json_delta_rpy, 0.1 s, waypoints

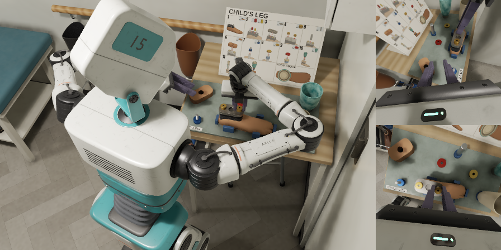R 481 -145 125, 23 9 -97, 35 -94 0, 22. L 461 58 147, 45 -54 -71, -77 -64 0, 32. Base. Camera -400 -527 1285, 49 35 -80, 51 -86 -7

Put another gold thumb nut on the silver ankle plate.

{"right": {"position": {"x": 1.0, "y": -6.2, "z": -4.1}, "rotation": {"roll": 0.2, "pitch": -0.2, "yaw": 0.0}, "grip": 0.13}, "left": {"position": {"x": 0.8, "y": -0.1, "z": 0.1}, "rotation": {"roll": 0.0, "pitch": 0.1, "yaw": 0.0}}, "base": {"forward": 0.1, "left": -0.1, "turn_left": 0.0}}
